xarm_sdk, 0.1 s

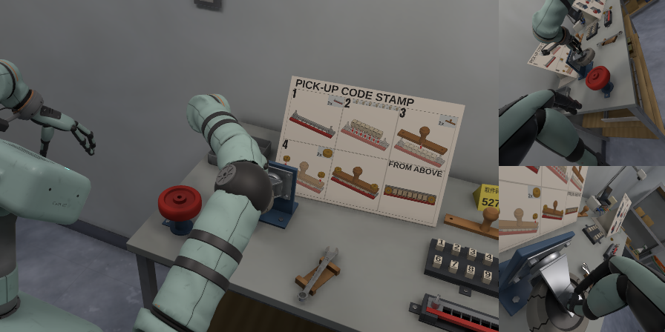R 640 -168 984, 0 0 -100, 15 -99 0, 4, tips 13 27 105, 13 51 106, 5 37 62. L 480 201 1056, -1 0 -100, -64 76 0, 81, tips 13 10 103, 18 -89 104, 3 -90 105. Base. Camera -156 -493 1682, 74 31 -60, 41 -91 3
right.set_servo_cartesian([640.1, -167.8, 983.9, 179.9, -0.1, 8.5])
right.set_gripper_position(42)
right.move_thumb(12.5, 27.1, 104.9)
right.move_index(12.9, 50.6, 106.1)
right.move_middle(5.3, 36.8, 62.2)
left.set_servo_cartesian([479.8, 201.5, 1055.7, 179.9, -0.3, -139.9])
left.set_gripper_position(850)
left.move_thumb(12.7, 10.4, 103.3)
left.move_index(17.8, -89.1, 104.2)
left.move_middle(3.4, -89.6, 105.2)
base.move(0.0, 0.0, 0.0)

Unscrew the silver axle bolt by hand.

right.set_servo_cartesian([640.0, -168.2, 983.7, 179.9, -0.1, 8.5])
right.set_gripper_position(0)
right.move_thumb(13.6, 35.1, 101.8)
right.move_index(14.9, 41.1, 102.0)
right.move_middle(5.3, 36.8, 59.7)
left.set_servo_cartesian([479.9, 201.4, 1055.7, 179.8, -0.3, -139.9])
left.move_thumb(12.7, 10.3, 103.3)
left.move_index(17.8, -89.0, 104.3)
base.move(0.1, 0.0, 0.0)
